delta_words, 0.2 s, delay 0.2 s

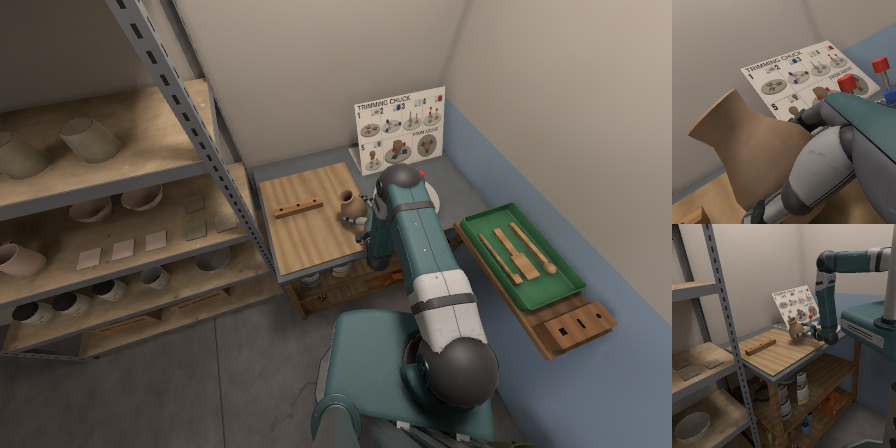R 70 784 562, -67 27 69, 63 -28 72, 92, tips 14 -10 123, 21 97 127, 4 97 125. Camera 869, 0 85 53, 100 0 0

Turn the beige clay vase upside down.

R up 8 near 3 tipaway 4 ccw 1 tipright 18 close 15t501523502i499486502m501485499
